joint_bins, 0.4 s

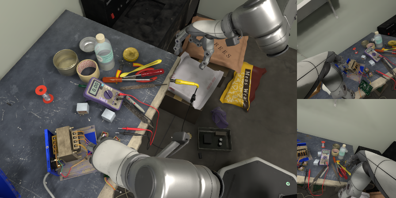R joints 64 58 -48 132 53 -94 101, 611 -143 268, 8 29 -95, 96 -27 0, 70, tips 11 5 134, 26 90 136, 6 92 135, -11 43 71. L joints 62 62 -38 125 59 -92 68, 639 224 299, 6 -7 -100, -100 -1 -6, 70, tips 11 -5 134, 26 -91 136, 6 -91 135, -11 -43 72. Torso joints 637. Camera 522 303 866, 20 -39 -90, -89 -46 0

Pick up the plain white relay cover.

108 118 132 127 100 133 174 115 128 138 128 127 122 127 128 122 127 128 128 127 123 101 110 105 90 147 132 117 128 117 128 128 134 128 128 134 127 128 128 126 128
